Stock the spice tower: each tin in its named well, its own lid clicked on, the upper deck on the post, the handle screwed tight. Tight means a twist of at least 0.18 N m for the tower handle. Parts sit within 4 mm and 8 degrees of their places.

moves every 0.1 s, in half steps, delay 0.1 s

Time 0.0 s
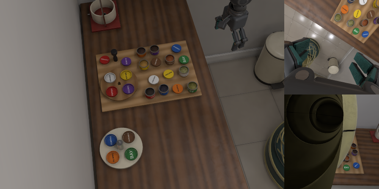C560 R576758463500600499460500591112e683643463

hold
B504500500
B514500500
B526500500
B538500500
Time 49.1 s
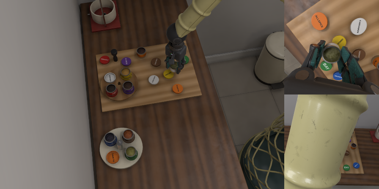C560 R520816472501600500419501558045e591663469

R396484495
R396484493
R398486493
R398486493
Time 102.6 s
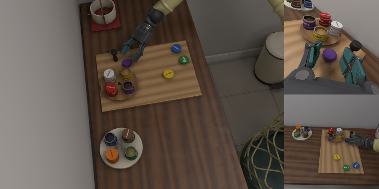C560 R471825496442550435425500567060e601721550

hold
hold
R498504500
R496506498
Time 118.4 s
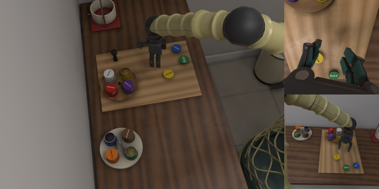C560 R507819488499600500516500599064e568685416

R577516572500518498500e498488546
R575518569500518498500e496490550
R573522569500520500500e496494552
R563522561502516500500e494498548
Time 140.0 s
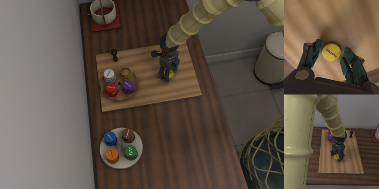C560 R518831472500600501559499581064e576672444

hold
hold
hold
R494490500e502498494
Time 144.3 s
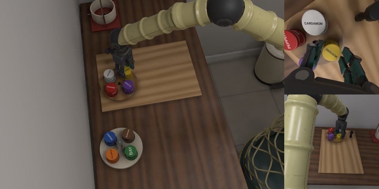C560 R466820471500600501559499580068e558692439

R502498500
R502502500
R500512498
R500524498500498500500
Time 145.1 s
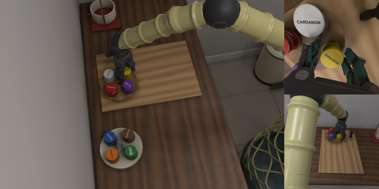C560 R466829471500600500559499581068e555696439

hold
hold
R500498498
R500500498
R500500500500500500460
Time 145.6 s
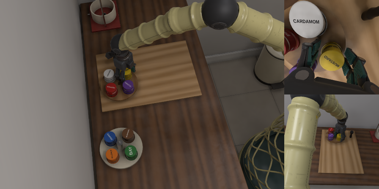C560 R466829471500600500559499581068e555696440

R502498500500500500460
R502498500500500500460
R502500500500500500460
R500500500500500500490
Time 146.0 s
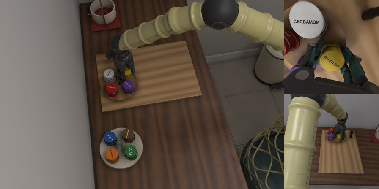C560 R466829471500600500559500581054e555696440

R500500500500500500490
R500488498500500500490
R500468496
R501448480
R504432454e528466465
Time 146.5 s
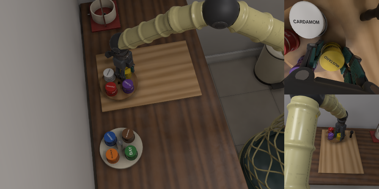C560 R466824470501600500559499581054e557693438

R505436428
R506452412
R506468406
R504476406
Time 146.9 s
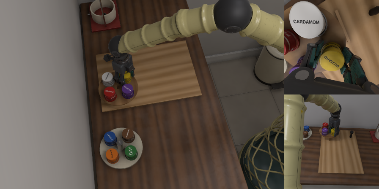C560 R467814452500600501559499581054e563688426

R504478404
R506478402
R506478402
R506478402
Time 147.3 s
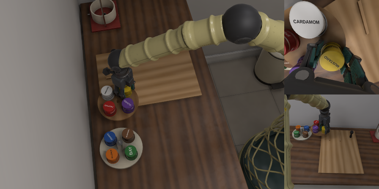C560 R468810431500600501559499581054e568687413

R506478404
R504478404e523500445
R504478402
R506480402
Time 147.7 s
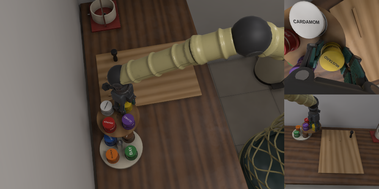C560 R469806410501600501559499581054e572687401

R506486408
R506494414
R503506432
R502520464
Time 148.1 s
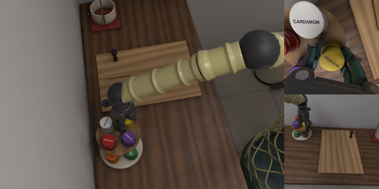C560 R470805392501600501559499581054e575689392

R501522488
hold
R502498500
hold
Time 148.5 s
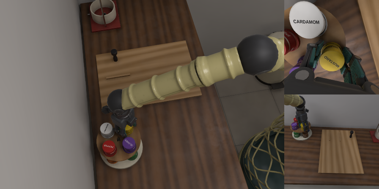C560 R470809390501600500559499581054e574691391

hold
hold
R500496502498500502500
R500494502
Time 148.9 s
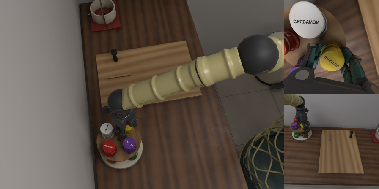C560 R470809390500600500559500581054e574691391

hold
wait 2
R502498500
R502504500
R500508500
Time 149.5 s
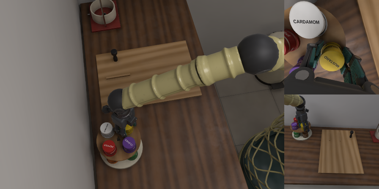C560 R470809391500600500559500581054e574691391

R500508500
R500506500
R502506500
R502508500
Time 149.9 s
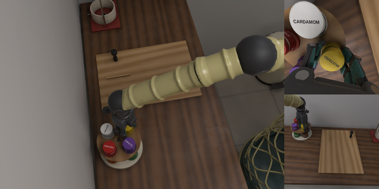C560 R470811391500600500559500581054e573692391

R502508500
R502508500
R502508500
R500506498
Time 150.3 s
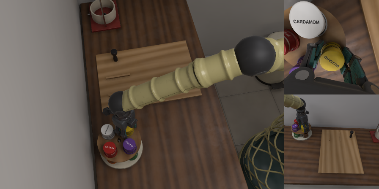C560 R470813391500600500559500581054e573693391

R500506498
R500506500
R502508500
R502506500
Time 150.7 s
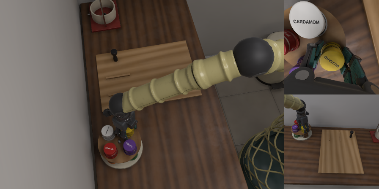C560 R470816391500600500559500581054e572694391

hold
R500500500
hold
hold
R500496500
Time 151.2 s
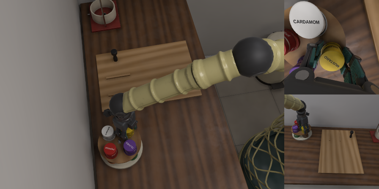C560 R470817391500600500559500581054e572694391

hold
R500498500498500502500
hold
R502500500500500500514
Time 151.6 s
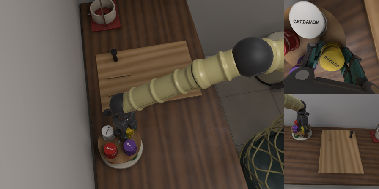C560 R470817391500600499559501581054e572694392

R500498498500500500512
R500500498500500500500
hold
R502496500
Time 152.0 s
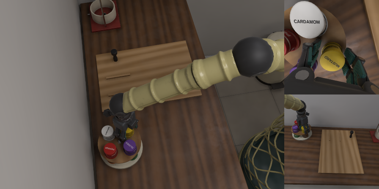C560 R470817391500600500559501581066e571694391

R502478500502500500500
R502456500
R500428502
R497416512500496500500
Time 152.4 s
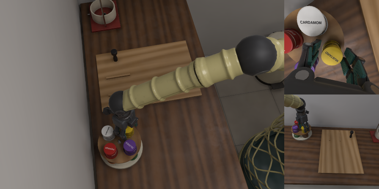C560 R470808391500600500559500581066e575690392

R494428536500488500500
R491454560500478498500
R484480581500470498500
R484498591500466498500
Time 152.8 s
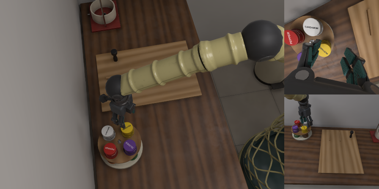C560 R468797400500600500548500588066e576684398

R484506595500464500500
R484510595500462500500e477496573
R486512595500464500500e477500571
R484512593500464500500
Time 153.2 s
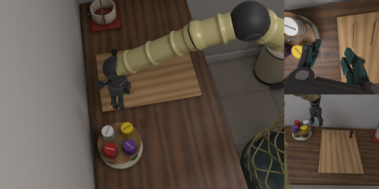C560 R465798421500600500522500598066e571682415

R484510593500464500500
R484510595500464500500
R486512595500464500500
R486512595500464500500
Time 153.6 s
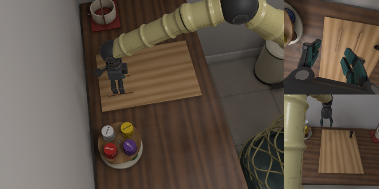C560 R461802445501600500491500600066e565684437

R484510595502464502500
R484510595502464502500
R486510593500464500500
R484510593500464500500
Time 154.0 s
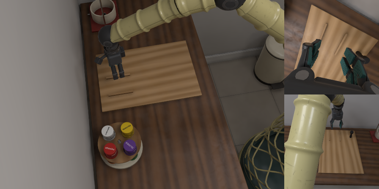C560 R457804466500600500464500593066e562688455

R484512595500464500500
R486514593500464500500
R486516593502466500500
R486518587502468502500
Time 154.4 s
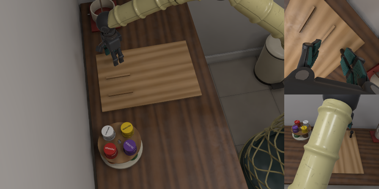C560 R453807487501600500440500580066e559695472

R489518568500472502500
R494516546500480500500
R497508522
hold
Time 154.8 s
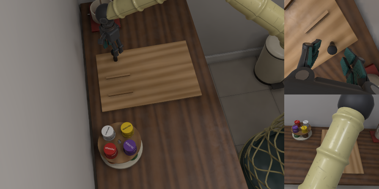C560 R451811498501600500429501570066e558700480

hold
hold
hold
hold
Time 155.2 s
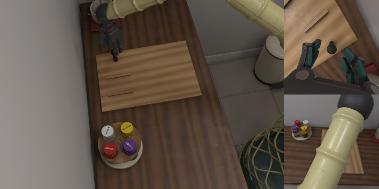C560 R451811498500600500429500571066e558700480

hold
R502498496
hold
hold
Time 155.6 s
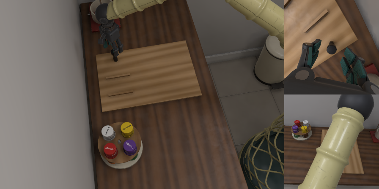C560 R451811498500600500429500571066e558700480

hold
R500514500500500500484
R500528502
R502536502
R502532500
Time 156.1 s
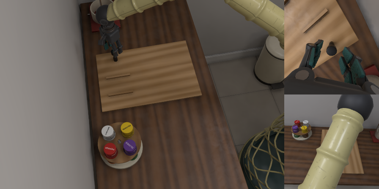C560 R451814498500600500429500571050e557702480

R502518498
hold
hold
hold
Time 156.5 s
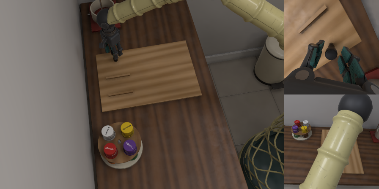C560 R451819498500600500429500571050e556704480

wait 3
R502496498
hold
hold
R500498498
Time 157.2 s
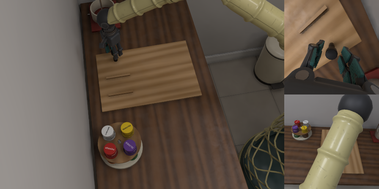C560 R451819498500600500429500571050e556704480

hold
R502498498500500500465
hold
hold
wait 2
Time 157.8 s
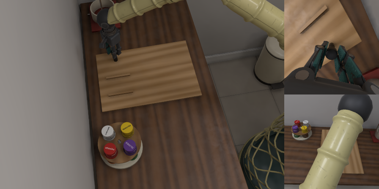C560 R452819498500600500429500571029e556703480

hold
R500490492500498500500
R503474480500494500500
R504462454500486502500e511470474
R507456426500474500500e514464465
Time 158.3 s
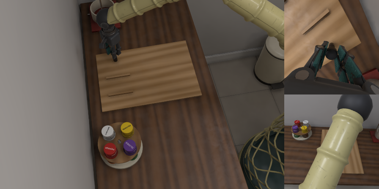C560 R452814493500600500425500567029e557700478

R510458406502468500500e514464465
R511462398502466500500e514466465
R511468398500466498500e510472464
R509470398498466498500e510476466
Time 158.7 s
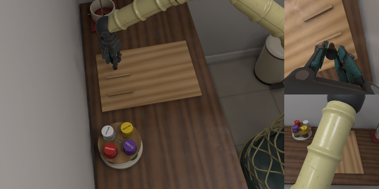C560 R454806472500600501411499546015e560692470

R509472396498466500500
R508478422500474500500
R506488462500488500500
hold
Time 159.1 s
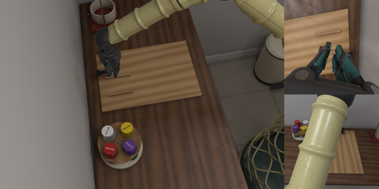C560 R455802456500600501404499529015e562689464

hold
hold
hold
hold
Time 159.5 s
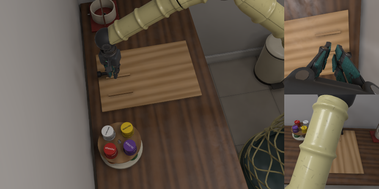C560 R455802456500600500404500529015e562689464

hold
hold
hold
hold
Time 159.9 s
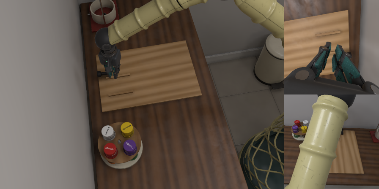C560 R455802457500600500404500529015e562689464

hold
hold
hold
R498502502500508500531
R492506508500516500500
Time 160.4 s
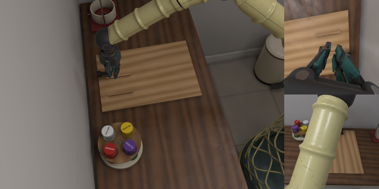C560 R455802457500600500404500530015e562689464

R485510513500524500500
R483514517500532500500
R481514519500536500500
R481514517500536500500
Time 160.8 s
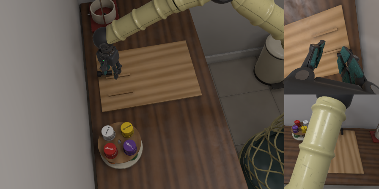C560 R452805460500600500413500549046e558693462

R479514517500536502500
R481516519502536502500
R481514519502536500500
R481514517500536500500
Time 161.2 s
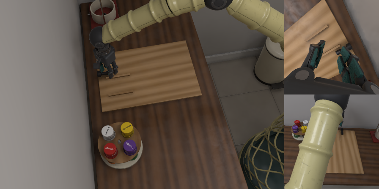C560 R447808464500600500429500571046e555698459

R479518519500536502500
R479524523500536502500
R477528521500536500500
R477530523500536500500
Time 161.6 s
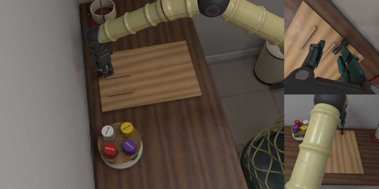C560 R442813469500600500451500587046e550705458

R477532523500536502500
R477532521500536502500
R481530517502528500500
R485528513502520500500
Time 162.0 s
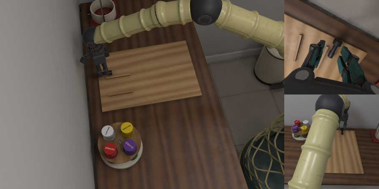C560 R437820474500600500476500597046e545715457

R494516506500510502500
hold
R502496500
hold
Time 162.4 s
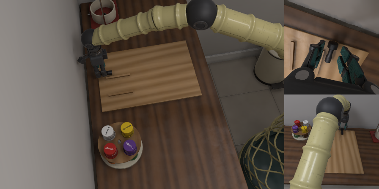C560 R436823475500600500483500598046e545717457

hold
hold
hold
R502498500
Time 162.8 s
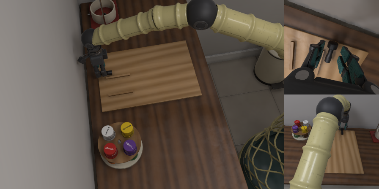C560 R435824475500600500482500598046e545717457

hold
hold
hold
hold
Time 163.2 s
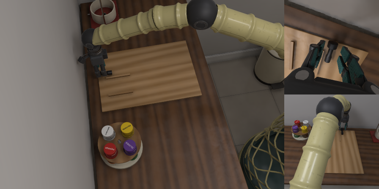C560 R436824476500600500482500598046e545717457

R502510496
R502524496
R502530498
R500526500
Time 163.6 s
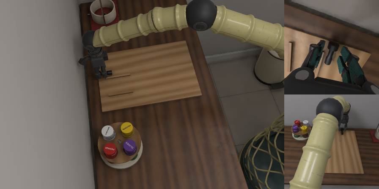C560 R436828475500600500482500598046e544719457

R502514500
R502504498
hold
hold
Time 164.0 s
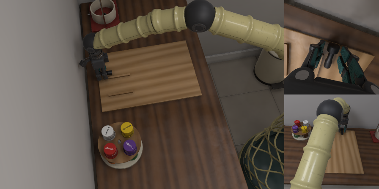C560 R436830475500600500482500598046e543720457

R500498500500500500469
hold
hold
hold
hold
